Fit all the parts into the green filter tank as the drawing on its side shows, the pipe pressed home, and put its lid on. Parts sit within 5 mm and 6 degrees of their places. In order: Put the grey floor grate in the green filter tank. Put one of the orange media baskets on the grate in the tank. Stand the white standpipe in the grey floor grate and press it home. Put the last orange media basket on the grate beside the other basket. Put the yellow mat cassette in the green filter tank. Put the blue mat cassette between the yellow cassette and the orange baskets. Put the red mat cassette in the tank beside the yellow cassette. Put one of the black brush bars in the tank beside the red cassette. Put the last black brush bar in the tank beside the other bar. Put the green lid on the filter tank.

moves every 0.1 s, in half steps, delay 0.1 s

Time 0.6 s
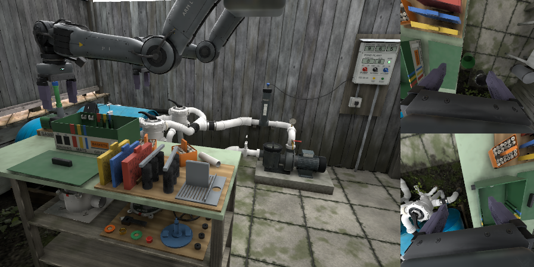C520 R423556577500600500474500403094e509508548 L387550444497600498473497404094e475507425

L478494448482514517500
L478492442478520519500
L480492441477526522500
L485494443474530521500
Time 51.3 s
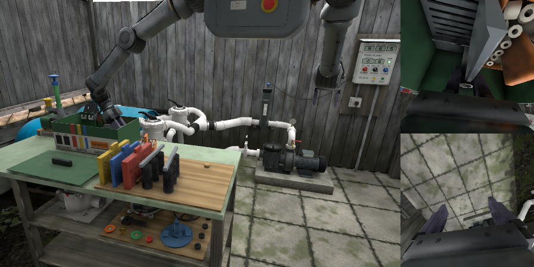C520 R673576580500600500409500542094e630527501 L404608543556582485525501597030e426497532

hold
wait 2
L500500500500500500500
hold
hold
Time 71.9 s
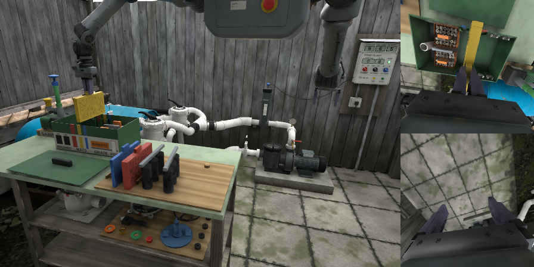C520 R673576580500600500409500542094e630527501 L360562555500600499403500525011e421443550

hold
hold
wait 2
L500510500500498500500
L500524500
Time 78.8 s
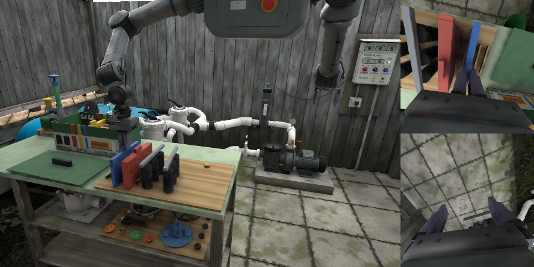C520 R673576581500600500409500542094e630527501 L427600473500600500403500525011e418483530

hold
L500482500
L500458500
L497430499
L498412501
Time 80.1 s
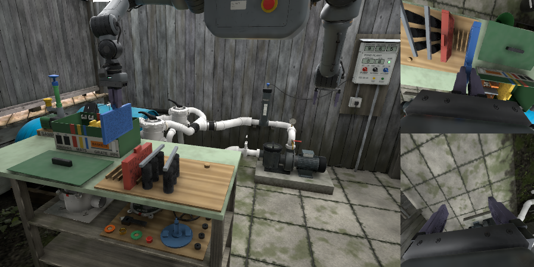C520 R673576581500600500409500542094e630527501 L416560488500600500403500525011e419451548

L437498584
L439498583
L438500581
L438500581
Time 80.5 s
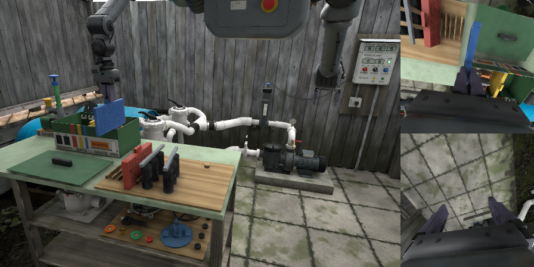C520 R673576581500600500409500542094e630527501 L403559506500600500403500525011e425439554

L438500581
L437500584
L439500583
L438498581
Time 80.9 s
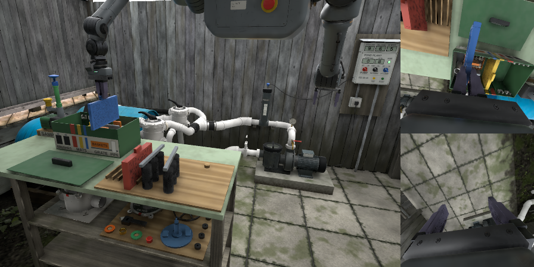C520 R673576581500600500409500542094e630527501 L389560524500600500403500525011e427434557

L438498581
L438500581
L439500578
L445500572
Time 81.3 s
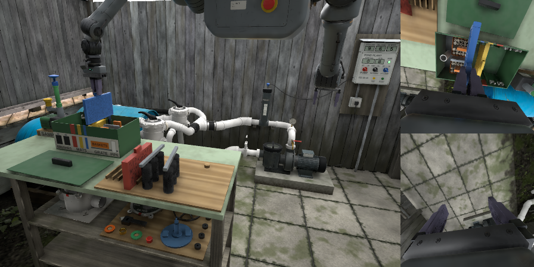C520 R673576581500600500409500542094e630527501 L375559542500600500403500525011e427434556

L461508553
L477516532
L490512516
hold
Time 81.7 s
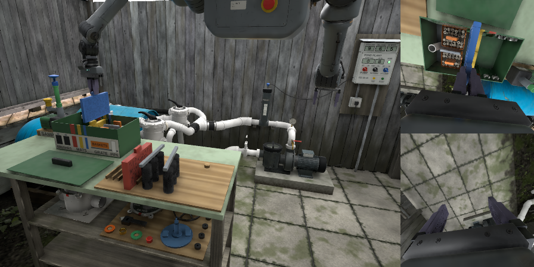C520 R673576580500600500409500542094e630527501 L368562552500600500403500525011e425439554

hold
hold
L500510500
L500524500499498498500
L502532499
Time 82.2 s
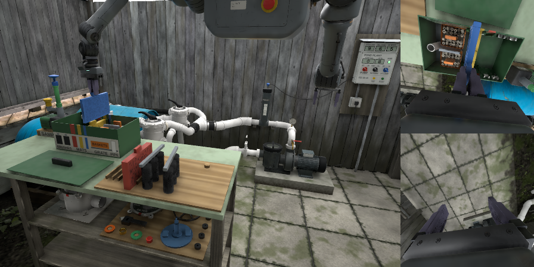C520 R673576581500600500409500542094e630527501 L367562553500600500403500525011e424440554

L502536499
L500540500
L500548500
L500556500
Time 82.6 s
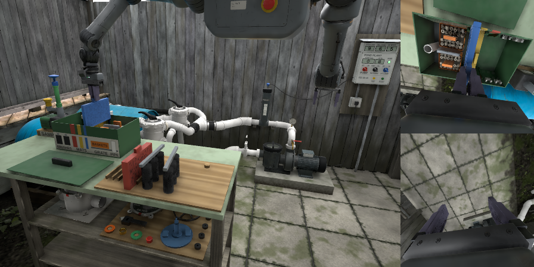C520 R673576581500600500409500542094e630527501 L368571553501600500403501524011e422446552

L500564500
L500574500
L500580500
L500574500
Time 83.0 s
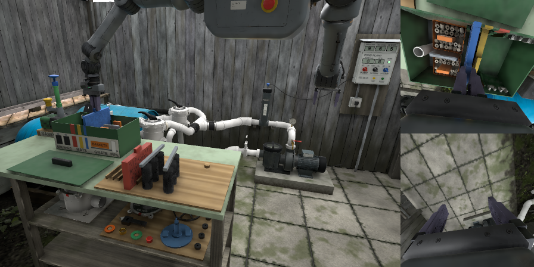C520 R673576581500600500409500542094e630527501 L367585553501600499403501524011e420458548

L500562500
L500546500
L500530500
L500514500
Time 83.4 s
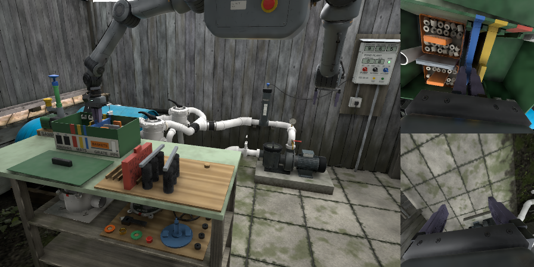C520 R673576580500600500409500542094e630527501 L368599553501600499403501524011e419471543

hold
hold
L500500500500500500510
L500500500500500500508
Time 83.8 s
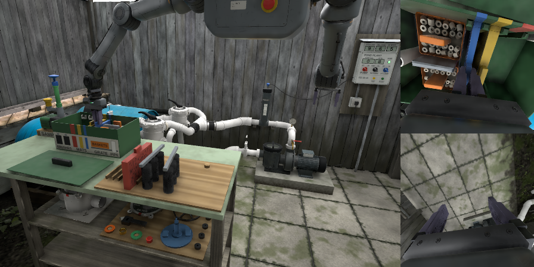C520 R673576581500600500409500542094e630527501 L368601553501600500403501524011e419473543

hold
hold
L500496500
L502480499
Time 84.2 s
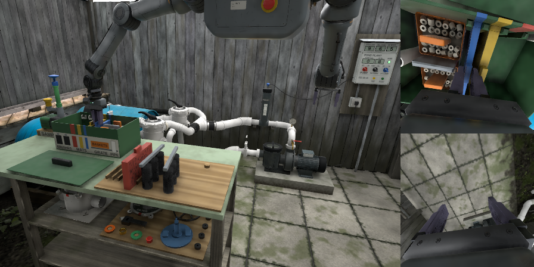C520 R673576581500600500409500542094e630527501 L368601553501600500403501524019e419473543

L504460494
L515442480
L532436463500500500515
L549454444
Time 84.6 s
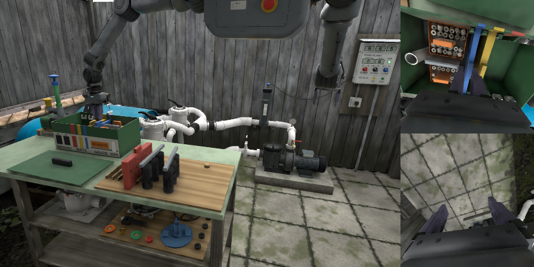C520 R673576581500600500409500542094e630527501 L370591549500600500403500524019e419464546

L562478430
L570494422
L570498422
L568500423
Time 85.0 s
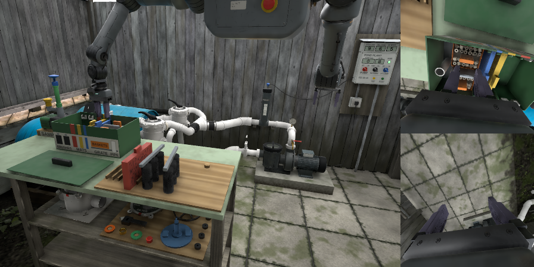C520 R673576581500600500409500542094e630527501 L384586534500600500403500524034e420452550

L570502422
L569500420
L568500423
L568500423500502500500
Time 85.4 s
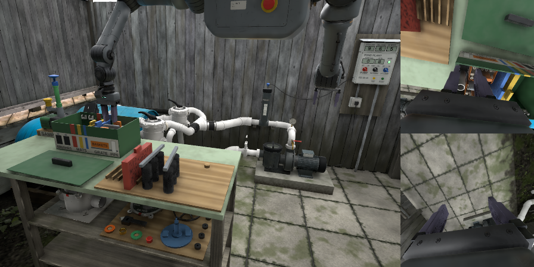C520 R673576581500600500409500542094e630527501 L399586517500600500403500524034e420452550

L570502422
L569502420
L568500423
L568500423
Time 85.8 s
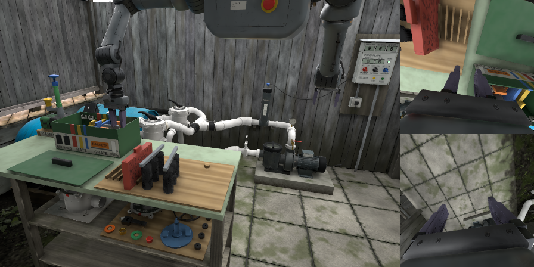C520 R673576581500600500409500542094e630527501 L414586499500600500403500525034e419457547

L568500423
L567500421
L568502423
L567502425
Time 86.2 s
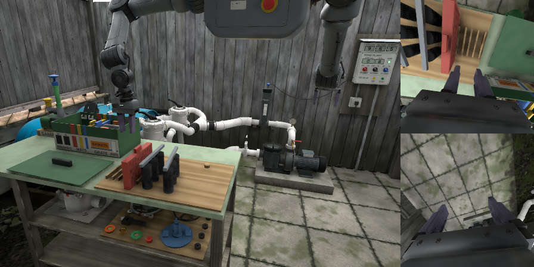C520 R673576581500600500409500542094e630527501 L429586482500600500403500525034e417467539

L561506432
L541518455
L520530477
L507522492
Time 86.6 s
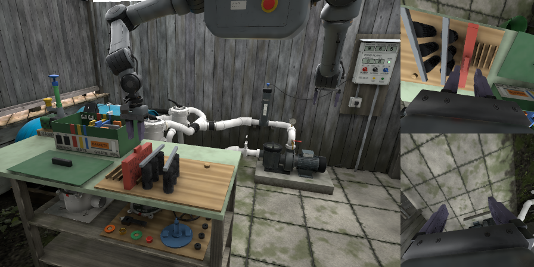C520 R673576580500600500409500542094e630527501 L440589470500600500403500525034e416478528

hold
hold
hold
L499518503500502500500
L499536503500502500473
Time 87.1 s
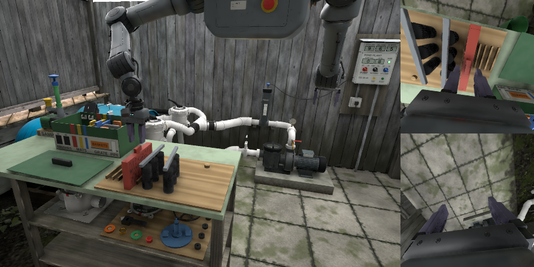C520 R673576581500600500409500542094e630527501 L441591469500600500403500525034e417480527

L500544500
L500538500
L500522500
L500508500
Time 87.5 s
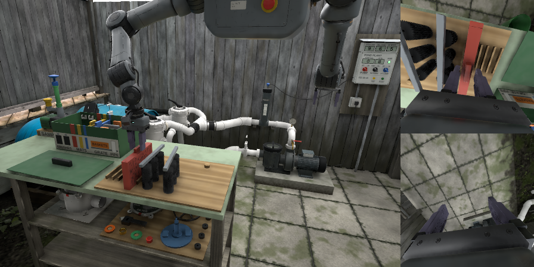C520 R673576580500600500409500542094e630527501 L441599470500600500403500526032e418484525

hold
hold
hold
hold
L500480500
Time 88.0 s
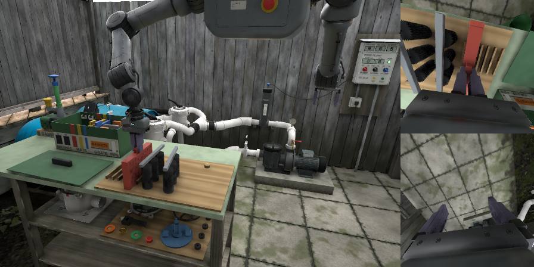C520 R673576580500600500409500542094e630527501 L441600470501600500403501526012e418484524

L500458500
L499430498
L500410500
L495400504
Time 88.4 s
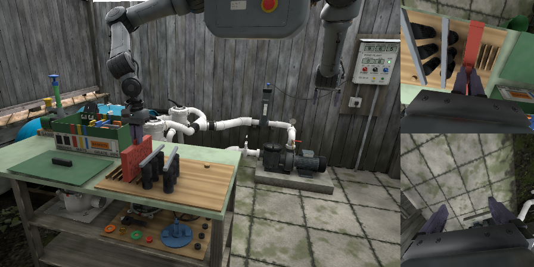C520 R673576580500600500409500542094e630527501 L441589470500600500403500526012e417480527

L491398509
L479402521
L463412535
L448432550
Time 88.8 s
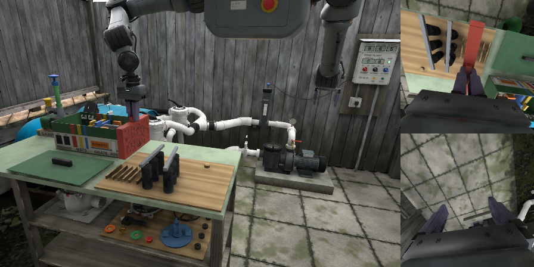C520 R673576580500600500409500542094e630527501 L437567473500600500403500526012e415467534

L438450561
L430468567
L424480570
L425486572
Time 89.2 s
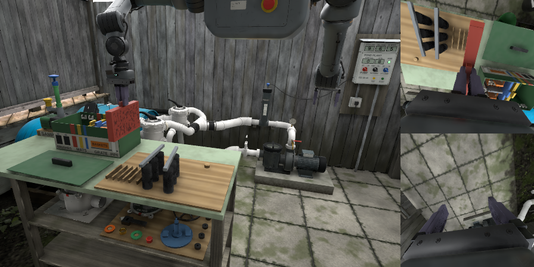C520 R673576581500600500409500542094e630527501 L423557487500600500403501526012e420452549

L426488574
L424488574
L423488573
L425488572
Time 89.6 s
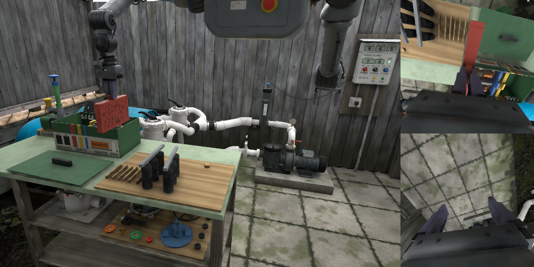C520 R673576581500600500409500542094e630527501 L406555503501600500403501526012e426442558

L425488572
L424486574
L424486574501498502500
L425488572
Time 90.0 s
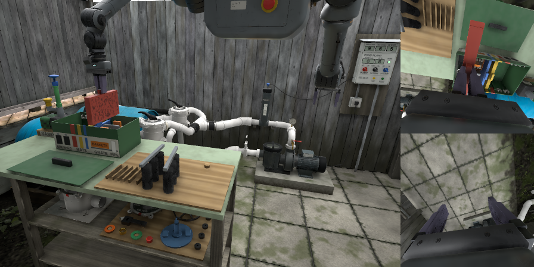C520 R673576581500600500409500542094e630527501 L390552519501600500403501526012e430437562

L424488570
L425488572
L425486572
L425488572
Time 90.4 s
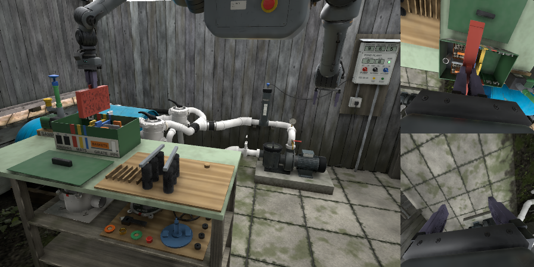C520 R673576581500600500409500542094e630527501 L373549535500600500403500525012e429436561

L425488572
L427488571
L431488565
L445490552
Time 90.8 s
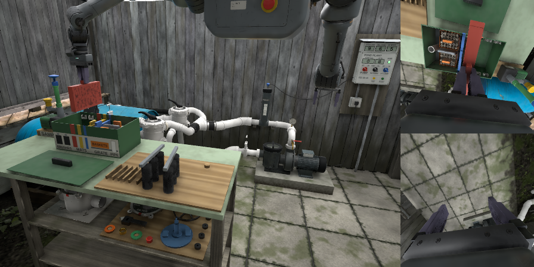C520 R673576581500600500409500542094e630527501 L357547551500600500403500525012e425440556

L462492537
L481496520
hold
hold
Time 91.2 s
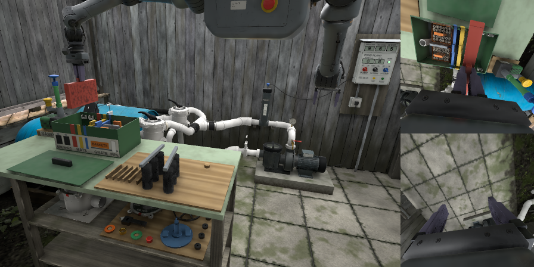C520 R673576581500600500409500542094e630527501 L350546557500600500403500525012e421447550

hold
hold
R500510500e500510500 L498508501e500518500
R500526500e500526500 L498526501e500534500
R499542498e500538500 L501542497e499542498
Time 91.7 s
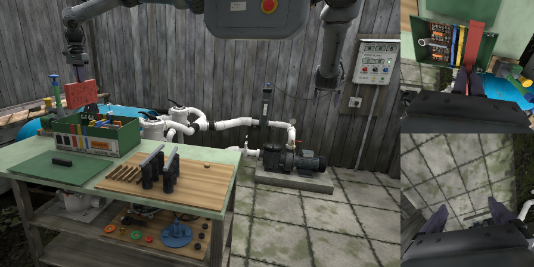C520 R673577581500600500409500542094e630528501 L350548557500600500403500525012e421448550

R500548500e500540500 L502546499e499544498
R500548500e500540500 L500546500e499544498
R500540500e500540500 L498538501e500540500
R500526500e500540500 L500526500e501532502
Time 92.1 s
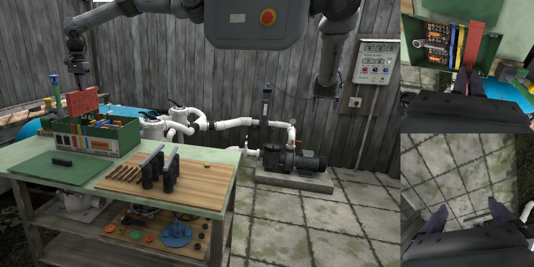C520 R673588580500600500409500542094e630536501 L350558557500600500403500525012e421458550

hold
hold
hold
hold
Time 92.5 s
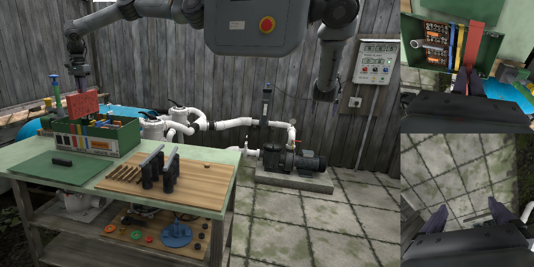C520 R673590581500600500409500542094e630541501 L350560557500600500403500525012e421462550

L500500500
L501504502
L501516502
L500530500
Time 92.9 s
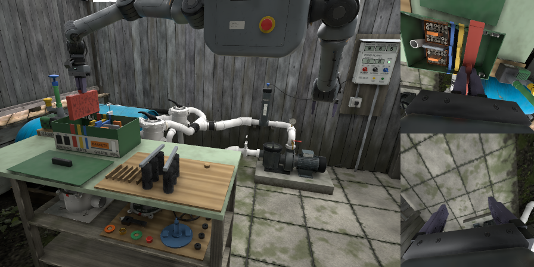C520 R673590581500600500409500542094e630541501 L350561557500600500403500525012e421462550

L500534500
L500534500
L498540501
L498550501
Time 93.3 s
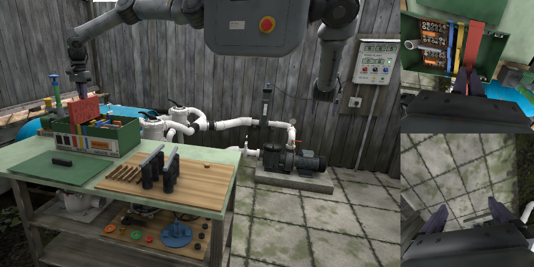C520 R673590581500600500409500542094e630541501 L350569557500600500403500525012e420466549

L500558500500498500500
L500564500
L500576500
L500584500
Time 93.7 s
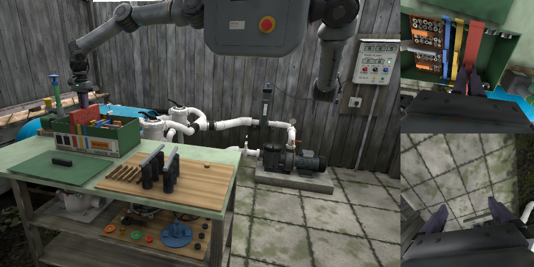C520 R673590581500600500409500542094e630541501 L350582557500600500403500524012e418474545

L499580498
L500566500
L498548501
L498530501
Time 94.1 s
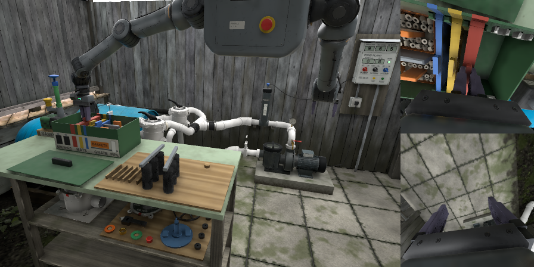C520 R673590580500600500409500542094e630541501 L350599557500600500403500524012e419490539

L500514500
R498502501
hold
hold
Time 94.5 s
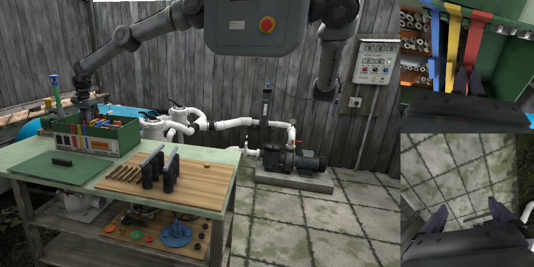C520 R673590581500600500409500542094e630541501 L350602557500600500403500524012e419496536

L499500498500500500510
L498500501500500500508
L500500500
L500500500
hold
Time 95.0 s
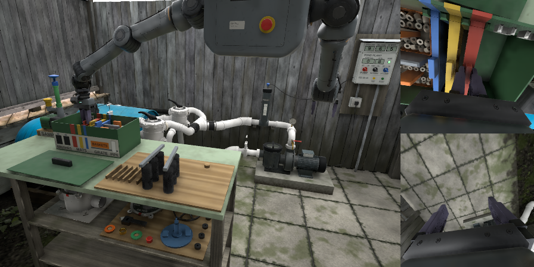C520 R673590581500600500409500542094e630541501 L350602557500600500403500524021e419496536

hold
L500494500
L501476502
L506458504
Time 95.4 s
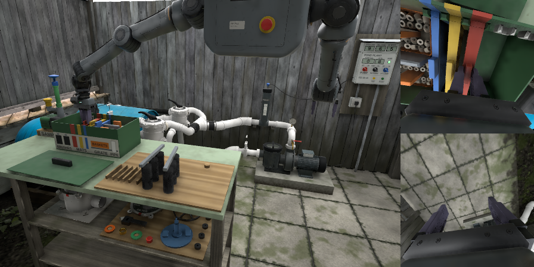C520 R673590580500600500409500542094e630541501 L350601557500600500403500524020e419495536

L518442505500502500500
L531436501500504500517
L557452500500510500500e510380542
L587478502499516498500
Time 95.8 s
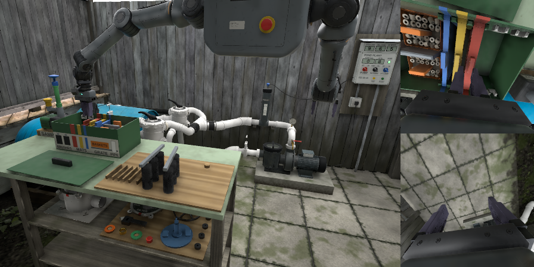C520 R673590581500600500409500542094e630541501 L354590558499600500403499526020e419475546

L605494503499520498500
L609500503497522499500
L608502505497520499500
L604502505499520498500
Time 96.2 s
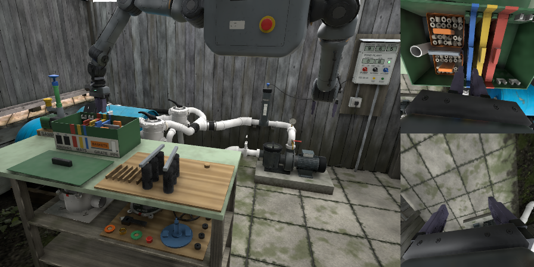C520 R673590581500600500409500542094e630541501 L374586559499600500408499539020e423455552

L585502503499516498500
L563500502499510498500
L536500501499506498500
L513500500
